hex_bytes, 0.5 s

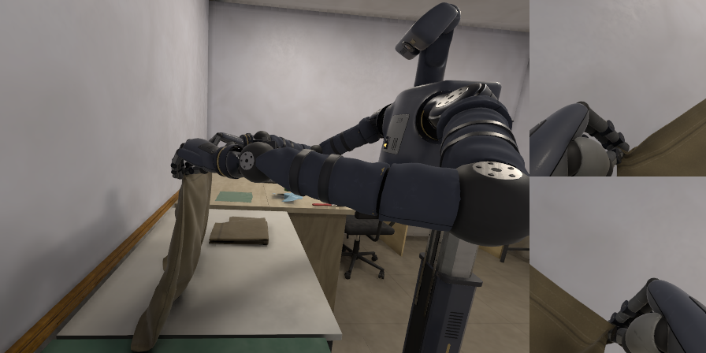R -192 117 896, -62 71 -34, -66 -71 -26, 0, tips 13 44 124, 21 53 126, 3 50 125, -12 47 122, -27 49 110. L -172 116 575, -53 67 53, 67 71 -22, 0, tips 11 -51 120, 21 -55 126, 4 -57 127, -13 -47 122, -28 -49 109. Base. Camera 532, 1 20 98, 100 -6 0

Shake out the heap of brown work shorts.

8466B080B8447F4828FFF80080080080080080080080080080080080080080080084C94E8357D08067E7FFF800800800800800800800800800800800800800800800800800800
